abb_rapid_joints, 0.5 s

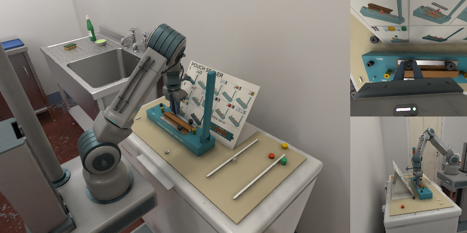R joints 11 42 47 107 -40 50 -130, 511 202 92, 0 0 -100, 12 -99 0, 21. Torso joints 552. Base. Camera -73 -601 764, 48 66 -58, 78 -62 -6
MoveAbsJ [10.9,41.6,47.4,106.6,-39.8,49.7,-130.3], vmax, fine, tool0;
g_MoveTo 21.0;
Set_torso [552.0];
Set_base [0.0,0.0,0.0];

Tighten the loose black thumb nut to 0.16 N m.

MoveAbsJ [4.6,38.0,38.2,106.6,-31.7,46.3,-97.5], vmax, fine, tool0;
g_MoveTo 13.7;
